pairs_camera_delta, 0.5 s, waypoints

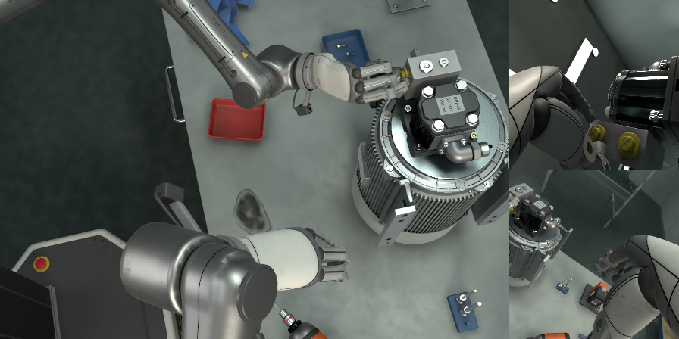R 34 118 822, 4 33 94, 98 -22 4, 104, tips 9 -10 133, 25 112 135, 7 113 135, -11 113 131. L 248 -156 1121, 98 -20 2, -11 -45 89, 15, tips 16 -29 123, 17 -73 124, 7 -47 80, -11 -43 71. Camera 1492, -4 -33 -94

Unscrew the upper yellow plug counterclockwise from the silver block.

R: position x=+0 y=+0 z=+0 | L: position x=+0 y=+1 z=-1 rotation rx=+7.1 ry=-1.8 rz=+0.7 grip=+1 thumb thumb_x=+0 thumb_y=+0 thumb_z=+0 index index_x=+0 index_y=+0 index_z=+0 middle middle_x=+0 middle_y=+0 middle_z=+0 ring ring_x=+0 ring_y=+0 ring_z=+0
